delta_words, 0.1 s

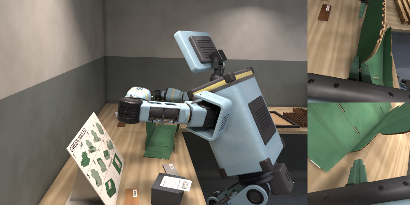R 11 579 1722, -17 71 -69, -48 -66 -57, 0. L -17 450 1409, 10 74 67, 99 1 -16, 3. Base. Camera 631, 1 25 97, 100 -3 0

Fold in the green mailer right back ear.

R left 7 down 17 near 18 cw 1 tipleft 2 open 1 L right 1 down 10 tipnear 1 tipright 1 close 2
